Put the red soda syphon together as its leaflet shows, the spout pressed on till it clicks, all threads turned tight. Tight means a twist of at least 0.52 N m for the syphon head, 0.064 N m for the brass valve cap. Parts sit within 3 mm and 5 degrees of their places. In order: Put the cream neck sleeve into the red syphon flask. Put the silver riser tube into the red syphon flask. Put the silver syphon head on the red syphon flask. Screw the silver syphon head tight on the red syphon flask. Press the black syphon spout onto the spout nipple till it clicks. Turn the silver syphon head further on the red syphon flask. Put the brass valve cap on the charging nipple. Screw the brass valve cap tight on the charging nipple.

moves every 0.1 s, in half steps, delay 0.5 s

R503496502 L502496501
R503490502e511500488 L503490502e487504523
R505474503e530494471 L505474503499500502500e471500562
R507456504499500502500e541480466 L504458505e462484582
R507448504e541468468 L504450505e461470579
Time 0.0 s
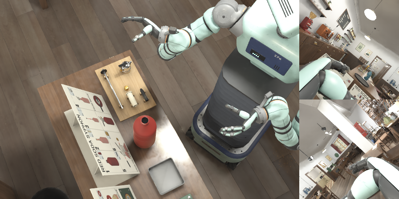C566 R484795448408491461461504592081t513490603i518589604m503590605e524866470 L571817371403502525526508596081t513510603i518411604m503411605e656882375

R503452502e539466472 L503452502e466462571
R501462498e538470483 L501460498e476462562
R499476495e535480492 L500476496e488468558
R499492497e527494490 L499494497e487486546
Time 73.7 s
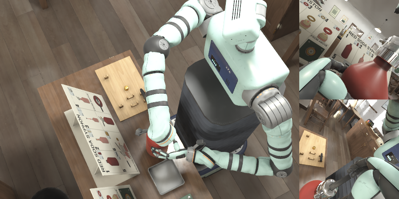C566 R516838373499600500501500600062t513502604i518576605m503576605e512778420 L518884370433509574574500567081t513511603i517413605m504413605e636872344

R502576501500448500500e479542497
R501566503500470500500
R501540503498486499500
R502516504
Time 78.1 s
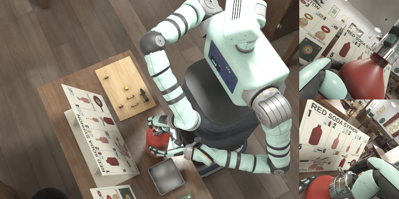C566 R514857375499600500408499539044t513511604i518566605m503568605e505780424 L516884372433509574574500567081t513513602i518408603m504409605e634873346

hold
R501498503500508500500i500495500m500497500
R500498504500548500500t500507499
R498498503500590500500
R498500503499608502500t502507499i499496499e512544479
R500500504497610501500
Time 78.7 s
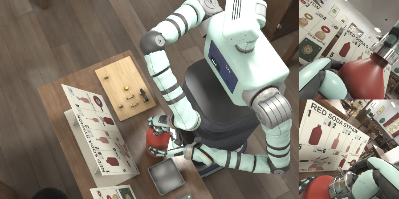C566 R514857375499600500408499539040t513513605i518565605m503565605e505780424 L516884372433509574574500567081t513513602i518408603m504409605e634873346

R501500505497610501500
R500500504498610499500t505507499
R500500504498610499500
R500500504499612502500
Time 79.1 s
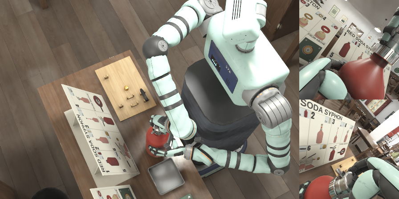C566 R513857375499600500444499583039t510513604i518564605m503564605e508786420 L516884372433509574574500567081t513513602i518408603m504409605e634873346

R500500504499612502500e448574551
R499500506498612499500
R499500506498612499500t503508499i499495499m500497499
R501500505497612501500
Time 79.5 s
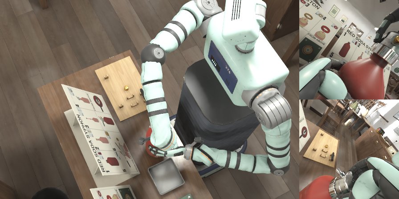C566 R514857375499600500524500597038t512513604i518564605m503564605e504796421 L516884372433509574574500567081t513513602i518408603m504409605e634874346

R501500505497612501500t503510499i500494499e475606580
R500500504497612501500
R501500503497612501500t504512499i500494500m500497500 Li499505501
R501500503498612499500e515594562
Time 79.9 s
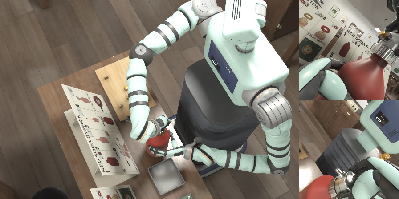C566 R514857375499600501589501545038t512513604i518564605m503564605e493813433 L516884372433509574574500567081t513513602i518408603m504409605e634873346

R501500503497612501500t505513498i499492499m500496499
R501500503497604501500t504510499i499494499m500497499e513554545
R501500503497566501500t501503500i500498500m500499500
Rt500499500i501500500m500501500
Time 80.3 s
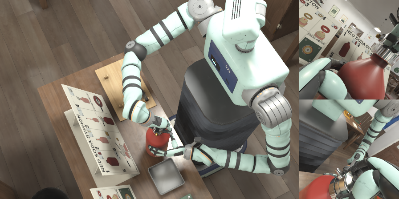C566 R514857375498600501593502463038t511513604i518563605m503564605e490834450 L516884373433509574574500567081t513513602i518409603m504409605e634873346

R501498503t500498500i500501500m500501500
Rt501498500i500502500m500502500
Rt501497500i500502500m500502500
Rt500495500i500506500m500506500
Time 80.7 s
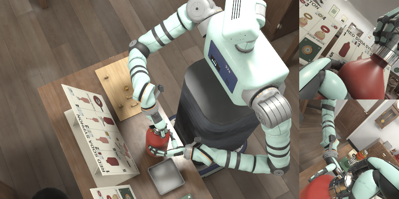C566 R514857375499600500547501412038t511513604i518564605m503564605e493847458 L516884373434509574574500567081t513513602i518409603m504409605e634873346

Rt501491500i500512500m500511500
Rm500509500
Ri500505500
hold
hold
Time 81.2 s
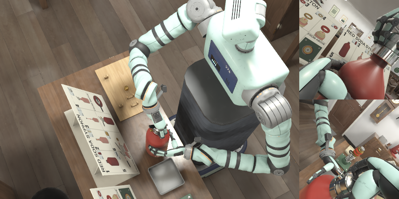C566 R514857375499600500546501411044t512510604i518567605m503567605e493847458 L516884373433509574574500567081t513513602i518409603m503409605e634873346

R501490503500498500500
R501458503500482500500
R502424501500460500500
R502414501501432498500
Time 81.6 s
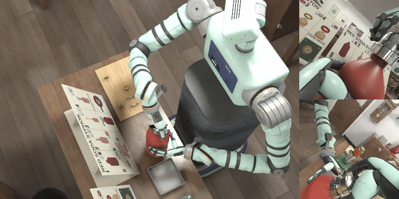C566 R514857375499600500546501411062t512502604i518577605m503576605e493847458 L516884373433509574574500567081t513513602i518409603m503409605e634873346

R501424503503410499500
R501454503500400500500
R501482503501396498500
R499494502501394498500 Lt499497501i501505502
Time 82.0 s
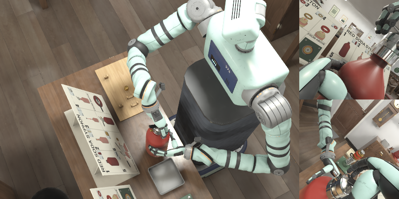C566 R514849375499600500559501419062t512502604i518577605m503576605e490840455 L516884373433509574574500567081t513513602i518409603m503409605e634873346

R499498502500394500500
R501498503500394500500
R501496503499394502500
R501496503499396502500
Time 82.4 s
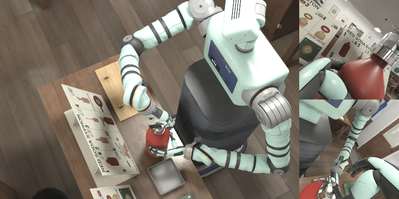C566 R514839375499600501598501481062t512502604i518577605m503576605e487818445 L516884373433509574574500567081t513513602i518409603m503409605e634873346

R501496503501394503500
R499498502501392503500
R501498503502392501500
R501498503502394501500e540458484
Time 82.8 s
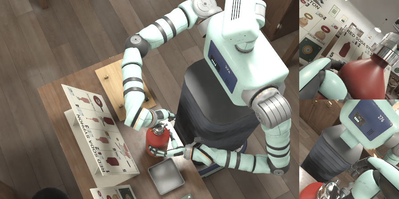C566 R514839375500600500581500559062t512502604i518577605m503576605e495796431 L516884372433509574574500567081t513514602i518409603m504410605e634873346

R501498503499392502500
R502498504500392500500
R502498504502394501500
R501498503500396500500
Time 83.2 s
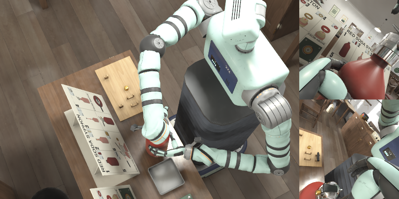C566 R514838375500600500513500599062t512502604i518577605m503576605e509780421 L516884372433509574574500567081t513514602i518409603m504409605e634873346

R502498501500396500500e475474536
R503496502500396500500
R502496504500396500500
R502496504500396500500e452492560
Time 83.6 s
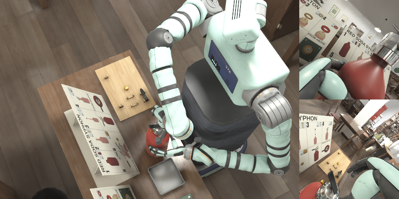C566 R513838375499600501436499577062t512502604i518577605m503576605e511771423 L516884372433509574574500567081t513514602i518409603m504409605e634873346

R502498504501396498500
R502498504501396498500
R501496505501396498500
R500498504501396498500
